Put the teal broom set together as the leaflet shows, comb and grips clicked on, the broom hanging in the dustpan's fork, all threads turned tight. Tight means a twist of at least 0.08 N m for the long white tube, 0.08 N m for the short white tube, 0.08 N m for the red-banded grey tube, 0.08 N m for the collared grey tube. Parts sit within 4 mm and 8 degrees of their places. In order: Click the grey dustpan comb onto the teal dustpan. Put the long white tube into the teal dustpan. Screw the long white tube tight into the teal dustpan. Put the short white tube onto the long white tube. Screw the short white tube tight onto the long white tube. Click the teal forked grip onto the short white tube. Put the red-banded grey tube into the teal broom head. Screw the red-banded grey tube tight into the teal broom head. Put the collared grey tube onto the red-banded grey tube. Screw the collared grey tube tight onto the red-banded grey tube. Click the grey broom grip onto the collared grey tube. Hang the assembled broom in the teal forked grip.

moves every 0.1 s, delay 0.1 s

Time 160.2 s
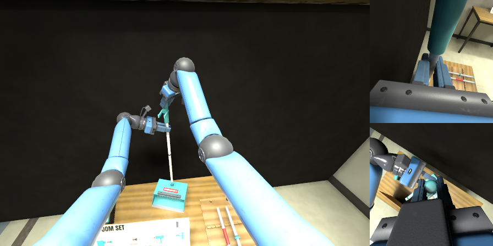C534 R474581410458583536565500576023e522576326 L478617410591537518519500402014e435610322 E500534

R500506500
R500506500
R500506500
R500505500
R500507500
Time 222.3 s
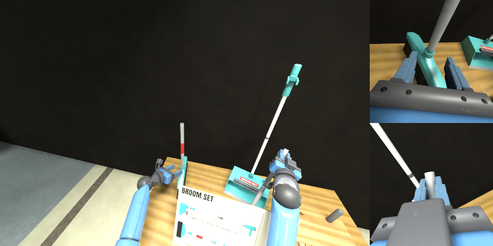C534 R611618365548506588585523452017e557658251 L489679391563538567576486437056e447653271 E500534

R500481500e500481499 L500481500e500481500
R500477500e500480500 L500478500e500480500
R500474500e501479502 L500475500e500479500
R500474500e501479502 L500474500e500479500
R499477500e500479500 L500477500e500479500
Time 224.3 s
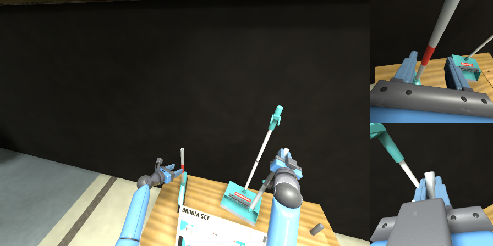C534 R610617365548506588585523452017e557657252 L489677391563538567576486437056e447653271 E500534

R500479500e500480499 L500480499e500480500
R500478500e500480500 L500478499e500480500
R500480500e500480499 L500480500e500480500
R500481500e499480499 L500481500e500480500
R500479500e500480500 L500478500e500480500
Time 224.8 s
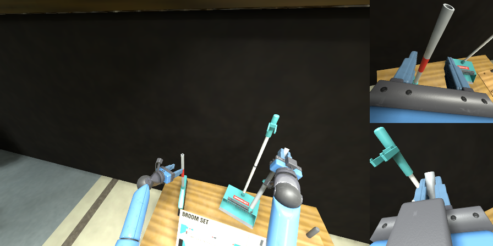C534 R611617365548506588585523452017e557657252 L489677391563538567576486437056e447653271 E500534

R500478499e500480500 L500478500e500480500
R500480499e500480499 L500481500e500480500
R500480500e499480499 L500481500e500480500
R500479500e500480500 L499479499e500480500
R500479500e500480500 L499478499e500480500
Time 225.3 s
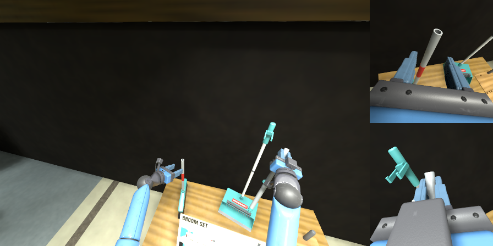C534 R611617365548506588585523452017e557657252 L489677391563538567576486437056e447653271 E500534

R500479500e500480499 L500479500e500480500
R500479500e500480499 L500480500e500480501
R500481500e499480498 L500482500e500480500
R499485499e498480496 L500485500e500480500
R499489499e498484496 L500488500e500483500
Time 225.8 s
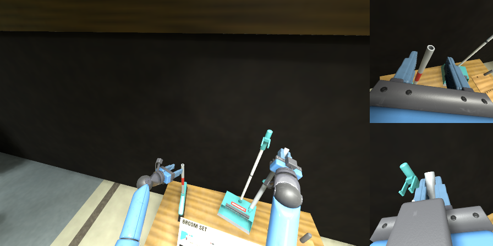C534 R611617365548506588585523452017e557657252 L488678391563538567576486437056e447653271 E500534

R500492500e499490498 L500492499e500490500
R500495500 L500495500
L500498500
hold
hold
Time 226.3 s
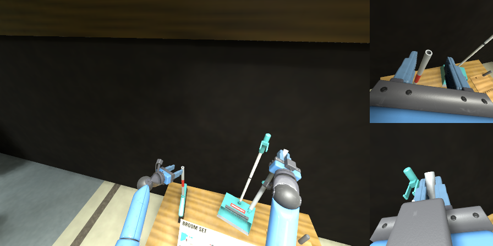C534 R610618365548506588585523452017e557659251 L489679390563538567576486437056e447654271 E500534

hold
R490496503502499499500 L499502499502501501500
R477493507505498499500 L498507499504503503500
R464491512506498498500 L497511499505504505500
R454489516507497496500 L496512500505504505500
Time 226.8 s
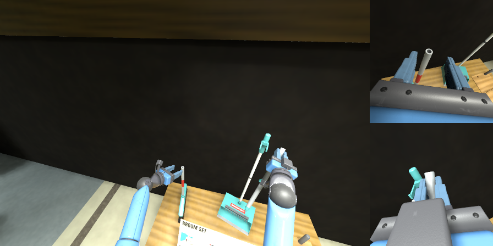C534 R605617366547502588585524454017e556659251 L488681390564538567575489435056e446654271 E500534

R446488519508496494500 L496510500505504504500
R442488521507495493500 L497508499504503504500
R441488521507495492500 L499505499
R441488520507496491500
R441488520507496492500
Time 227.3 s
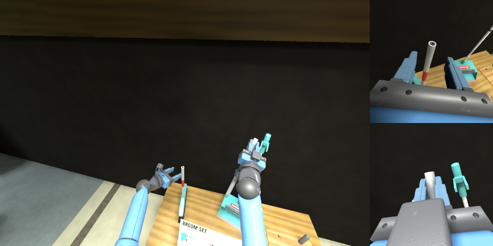C534 R573610378539483590591518464017e552658256 L487686390565538566571500430056e446654272 E500534

R440489520508495494500
R440489519508494495500
R440488519508493495500
R440488518509493494500
R439489518508494494500
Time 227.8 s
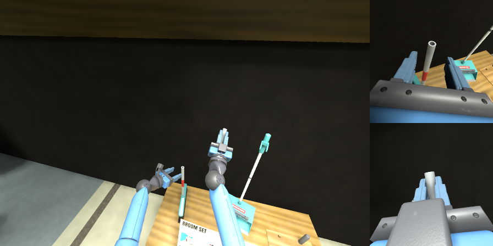C534 R539604389527465590596512476017e544655267 L487686390565538566571500430056e446654272 E500534

R439490517507494494500
R440491517507494493500
R444492515507494493500
R449493513506494494500
R460495510504495495500
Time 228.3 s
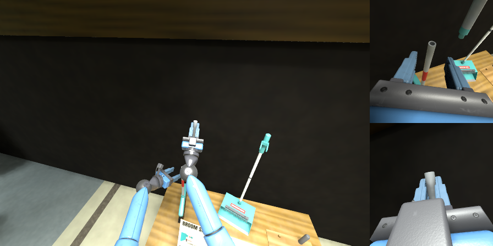C534 R506599398512450586599503488017e533648280 L487686390565538566571500430056e446654272 E500534

R472497507503496497500
R486498503
hold
R501499500500500499500
hold
